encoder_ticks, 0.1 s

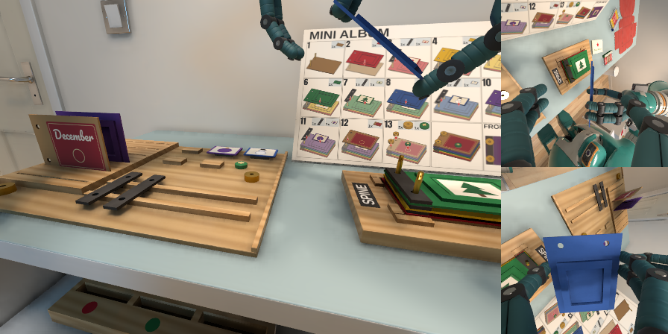R joints 96 50 -54 106 97 -64 -4, 469 56 1055, 9 66 -75, 13 74 66, 96, tips 0 -56 145, 12 56 147, -12 56 147. L joints 96 71 -55 87 132 -77 123, 523 133 1105, -4 -72 -69, -10 -69 72, 109, tips 0 64 146, 12 -63 147, -12 -63 147. Torso joints 442. Base. Head 30 21. Camera 185 46 1020, 81 47 -36, 50 -87 0
3144,2621,1430,3260,3156,1324,2004,96,0,-56,145,12,56,147,-12,56,147,3136,2855,1420,3040,3549,1174,3452,109,0,64,146,12,-63,147,-12,-63,147,442,0,0,2048,2389,2286

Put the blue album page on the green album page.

3162,2626,1406,3263,3131,1300,2101,81,0,-49,146,12,50,147,-12,52,147,3126,2878,1426,3059,3535,1117,3376,110,0,64,146,12,-63,147,-12,-63,147,442,0,0,2048,2390,2286
